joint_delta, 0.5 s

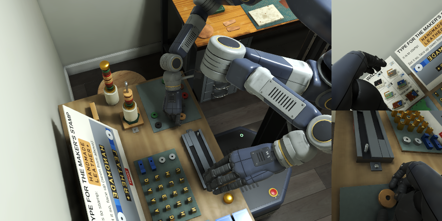R joints 73 44 -117 89 77 -45 -36, 354 -104 821, -23 15 -96, 55 84 0, 25, tips 16 19 107, 17 75 107, 6 43 74, -10 40 66, -22 40 59. L joints -23 104 67 120 -61 -115 -94, 421 320 1261, 25 -4 -97, -95 16 -26, 96, tips 15 12 123, 21 -106 124, 4 -106 125, -13 -107 122, -28 -104 102. Torso joints 691. Base. Camera 669 549 2022, -19 -50 -85, -94 35 0

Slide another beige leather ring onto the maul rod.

R500499499499499501499493t500505500i501494500m500500499r500500500l500500500 B500500500
